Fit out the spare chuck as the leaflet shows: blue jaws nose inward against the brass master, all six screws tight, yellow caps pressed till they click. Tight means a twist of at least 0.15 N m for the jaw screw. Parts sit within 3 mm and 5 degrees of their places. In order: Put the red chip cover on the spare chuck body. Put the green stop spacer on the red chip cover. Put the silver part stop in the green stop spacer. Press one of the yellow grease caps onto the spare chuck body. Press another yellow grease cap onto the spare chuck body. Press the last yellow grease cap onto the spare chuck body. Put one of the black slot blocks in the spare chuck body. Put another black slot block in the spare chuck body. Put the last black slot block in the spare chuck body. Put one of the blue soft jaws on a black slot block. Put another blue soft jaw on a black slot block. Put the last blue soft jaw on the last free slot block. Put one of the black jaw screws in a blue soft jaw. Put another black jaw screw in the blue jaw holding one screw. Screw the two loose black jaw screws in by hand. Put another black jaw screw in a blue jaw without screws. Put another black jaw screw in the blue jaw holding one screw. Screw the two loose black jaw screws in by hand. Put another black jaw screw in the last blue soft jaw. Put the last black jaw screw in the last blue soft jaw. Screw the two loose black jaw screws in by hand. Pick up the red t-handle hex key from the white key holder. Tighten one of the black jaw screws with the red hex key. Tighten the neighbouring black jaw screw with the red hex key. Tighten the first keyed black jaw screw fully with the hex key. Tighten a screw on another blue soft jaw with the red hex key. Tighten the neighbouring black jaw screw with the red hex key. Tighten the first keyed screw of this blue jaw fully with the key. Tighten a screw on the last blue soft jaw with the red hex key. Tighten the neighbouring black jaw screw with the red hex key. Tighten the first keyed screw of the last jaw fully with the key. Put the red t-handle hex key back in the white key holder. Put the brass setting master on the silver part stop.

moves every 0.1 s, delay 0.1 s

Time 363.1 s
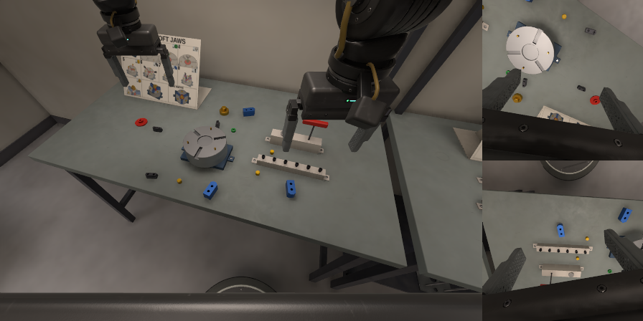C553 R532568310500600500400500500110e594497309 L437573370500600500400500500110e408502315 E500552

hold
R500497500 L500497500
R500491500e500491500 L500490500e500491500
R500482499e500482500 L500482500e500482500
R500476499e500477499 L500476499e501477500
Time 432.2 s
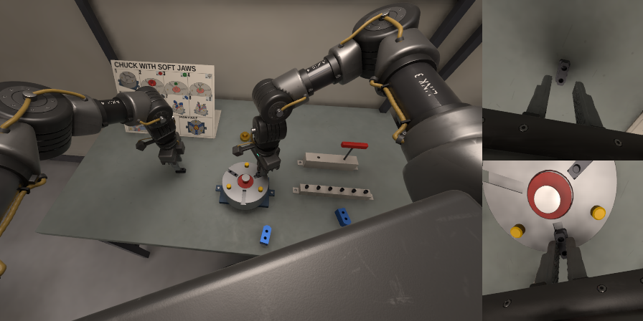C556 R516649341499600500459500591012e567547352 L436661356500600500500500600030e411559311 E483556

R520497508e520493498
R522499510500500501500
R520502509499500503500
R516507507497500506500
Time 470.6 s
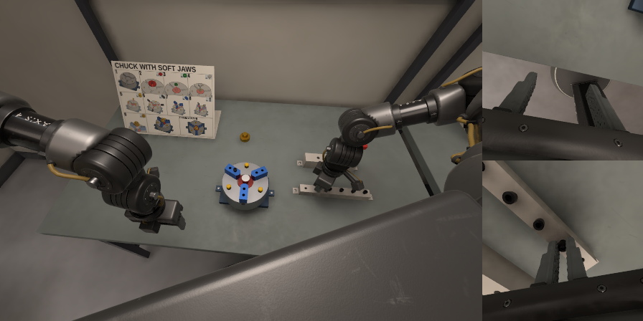C556 R568664333500600500441500419011e618560330 L447638292500600500600500491069e395542306 E483556

R500484500
R496470500
R480464501e486479513
R461464503e465477528
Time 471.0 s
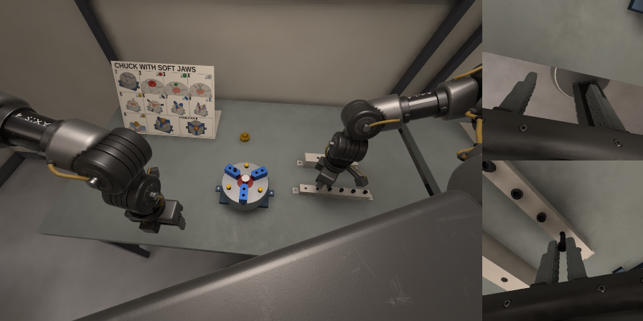C556 R564653333499600501441500419011e617553331 L447638292500600500600500491069e394542306 E483556

R448466505
R441469506
R440472505
R441472505
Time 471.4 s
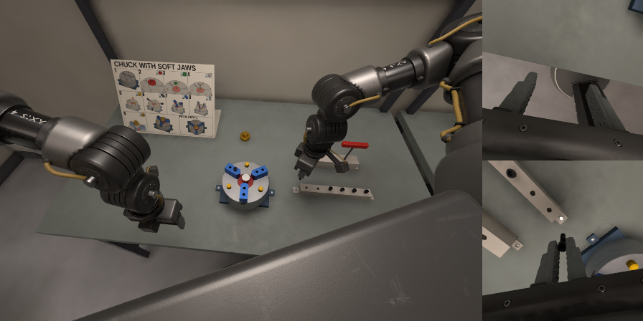C556 R541639335500600500441500419011e595543344 L447637292500600500600500491069e395541305 E483556

R441476506e440479518
R438480508500499500500e437481514
R436485509e437486509
R436489510
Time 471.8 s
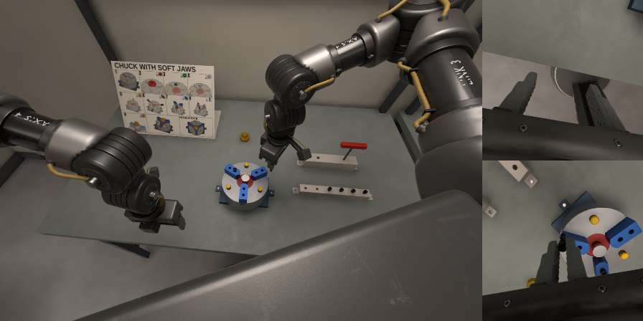C556 R515631339501600500442501419011e568536351 L447638292500600500600500491069e395542306 E483556

R437492511
R440496511
R454504509
R472509506
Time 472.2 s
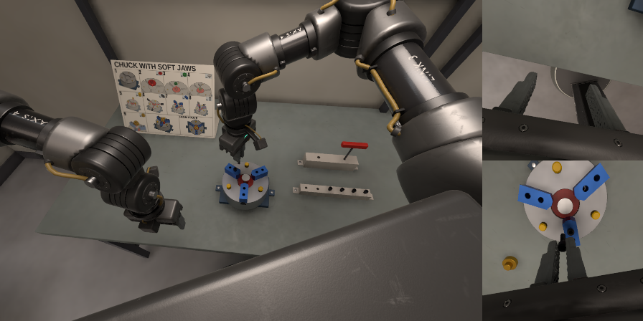C556 R491630343501600500442500419011e546536351 L447637292500600500600500491069e395541305 E483556

R487508503
hold
hold
hold
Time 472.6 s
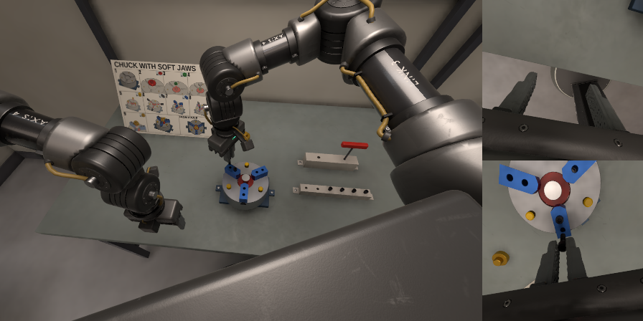C556 R487632344500600500442500419011e542538350 L447637292500600500600500491069e395541305 E483556

R500508500501500500500
R500515500502500500500
R501517499502500500500e498508501
R501513500
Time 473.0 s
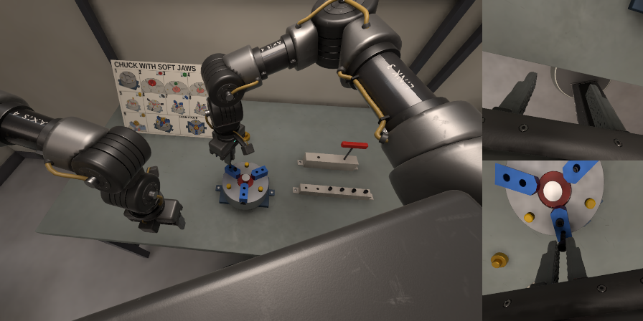C556 R488637343500600502442502419011e542541350 L447638292500600500600500491069e395541305 E483556

R501515500
R500517500
R500515500
R500510500
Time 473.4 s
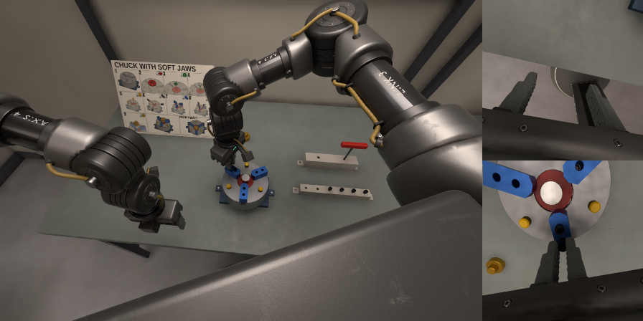C556 R488643344500600502442502419011e541546351 L447638292500600500600500491069e395542305 E483556

R500505500
hold
hold
hold
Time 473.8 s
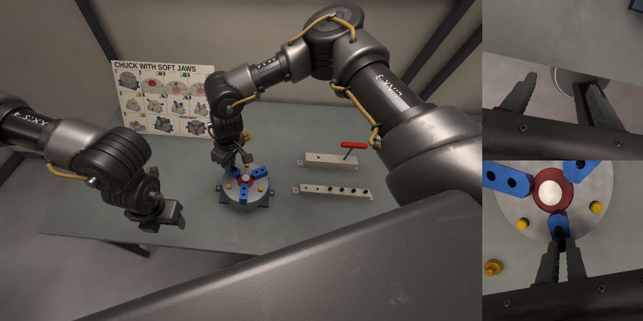C556 R488644344500600503442502419011e541547351 L447638292500600500600500491069e395542306 E483556

R501501499500500500521
hold
hold
R500500500
hold
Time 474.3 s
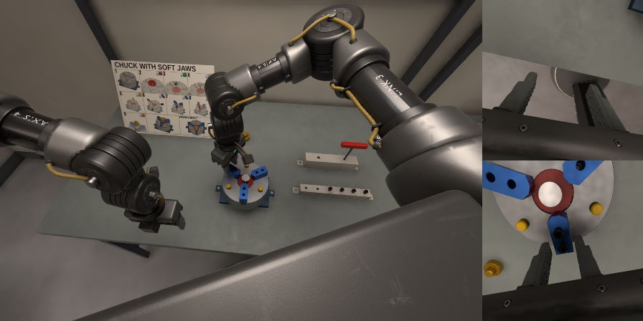C556 R488645343500600503442502419032e541547351 L447638292500600500600500491069e395542305 E483556

R495500500499500500500
R490501499497500500500
R490501495
R494500491
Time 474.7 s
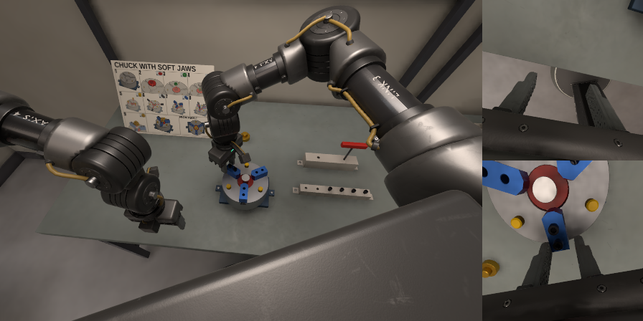C556 R485645343500600500442500419032e538548350 L447638292500600500600500491069e395542305 E483556

R504500488
R512500485
R517499483
R517499484
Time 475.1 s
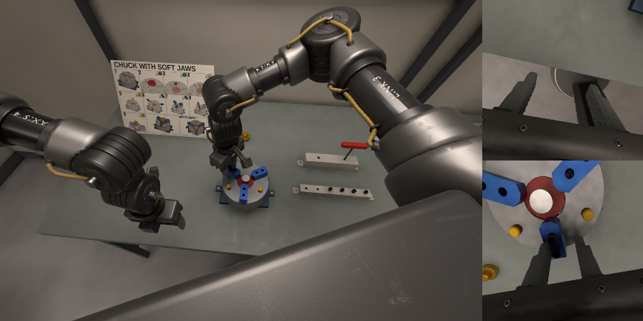C556 R489645338500600501442501419033e541548350 L447638292500600500600500491069e395542305 E483556

R514499492e512496502
R507499502
R489499515
R474500520
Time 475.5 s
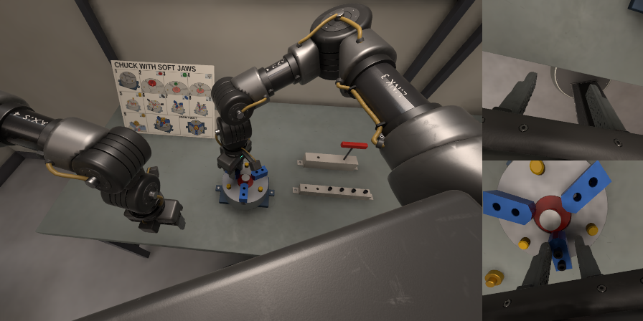C556 R491645340500600500442500419032e543547352 L447638292500600500600500491069e395542306 E483556

R476501511
R488500497
R503499489
R513499485
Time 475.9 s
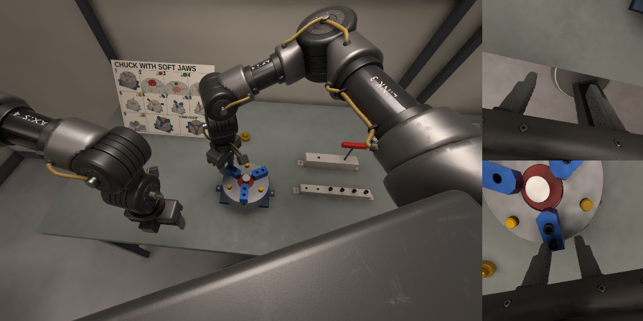C556 R486645341501600501442501419033e539548350 L447638292500600500600500491069e395542305 E483556

R517499482
R517499484
R513499492
R507500502
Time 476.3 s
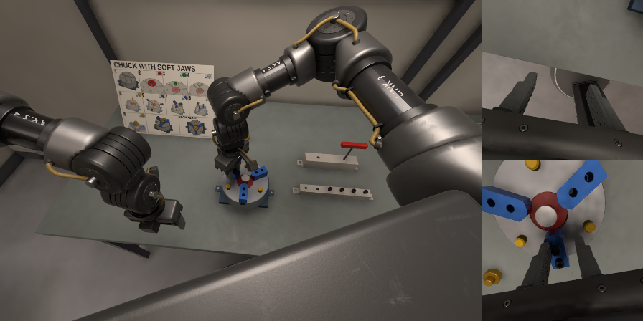C556 R492645337500600501442501419032e544548351 L447638292500600500600500491069e395542305 E483556

R490500514
R475500521
R476500511e480497497
R487500497
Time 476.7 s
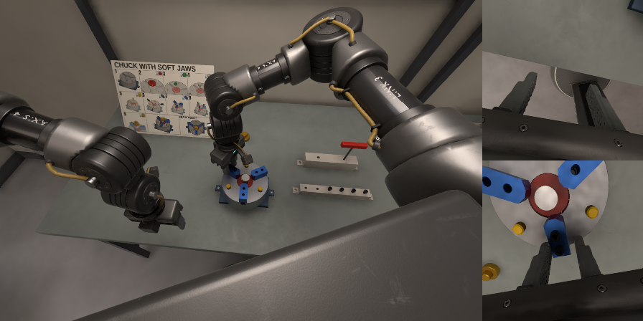C556 R485645342500600500442500419032e538548350 L447638292500600500600500491069e395541305 E483556

R503499488
R513499485
R518499482
R517499483
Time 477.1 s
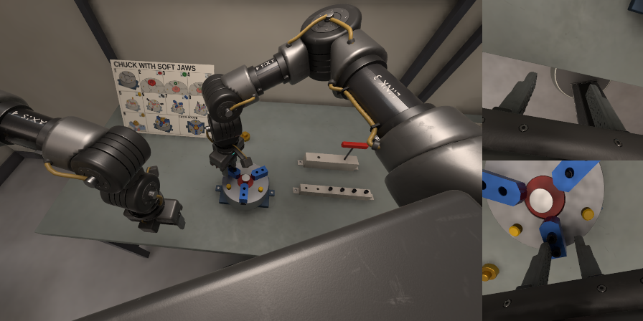C556 R489644338500600501442501419033e540547350 L447637292500600500600500491069e394541305 E483556

R514500492
R508500502
R490500514
R474500520
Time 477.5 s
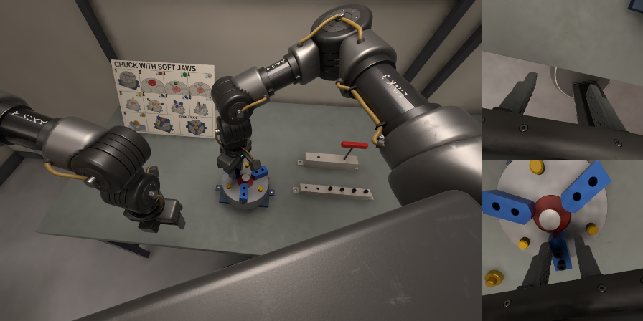C556 R491644340500600500442500419032e543548352 L447637292500600500600500491069e395541306 E483556

R476500511
R488500497
R503500489
R513499485e509497502
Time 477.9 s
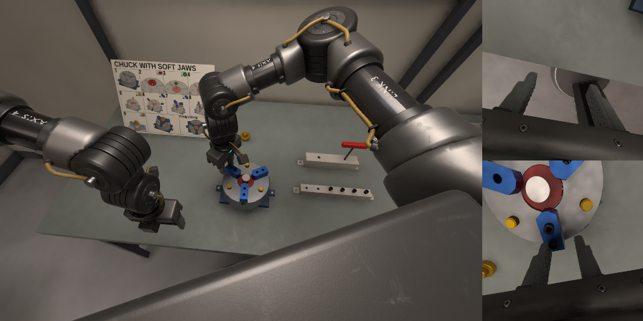C556 R486645341501600501442501419033e539548350 L447637292500600500600500491069e395541305 E483556

R517499483
R517499484
R514500492
R508500502
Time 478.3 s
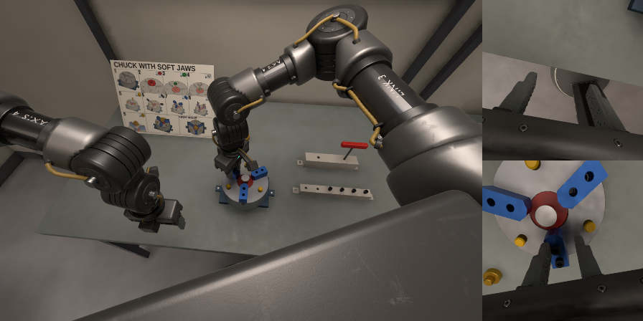C556 R492645337500600501442501419032e544548351 L447638292500600500600500491069e395541305 E483556

R491500514
R475500520
R475500511
R487500497
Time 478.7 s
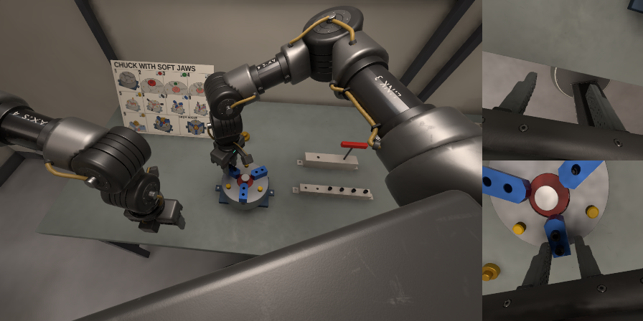C556 R485645343500600500442500419032e538548350 L447638292500600500600500491069e395541305 E483556

R503499488
R514499485
R517499483
R517500484e514498503
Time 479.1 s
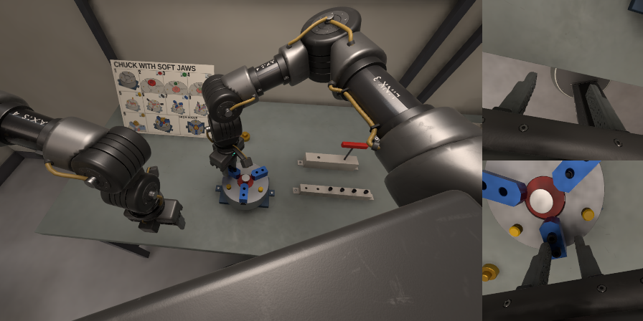C556 R489645338500600501442501419033e541548350 L447637292500600500600500491069e394541305 E483556

R514500492
R508500502
R491500514
R475500520
